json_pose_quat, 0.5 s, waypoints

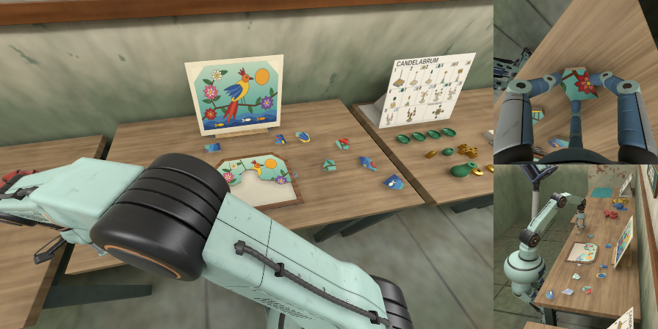R 241 571 20, 0 0 -100, 96 29 0, 48, tips 0 -32 146, 27 16 145, -27 16 145. Base. Head -10 55. Camera 51 198 561, 57 -10 -82, -17 -98 0
{"arm": {"position": [0.241, 0.571, 0.020], "rotation": [0.001, -0.594, -0.804, 0.002], "gripper": 0.048, "thumb": [0.000, -0.032, 0.146], "index": [0.027, 0.016, 0.145], "middle": [-0.027, 0.016, 0.145]}, "base": [0.000, 0.000, 0.000], "head": [-0.176, 0.958]}

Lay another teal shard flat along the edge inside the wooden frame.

{"arm": {"position": [0.252, 0.526, 0.044], "rotation": [-0.008, -0.478, -0.878, 0.001], "gripper": 0.033, "thumb": [0.000, -0.011, 0.137], "index": [0.000, 0.001, 0.132], "middle": [-0.001, 0.001, 0.133]}, "head": [-0.174, 0.959]}
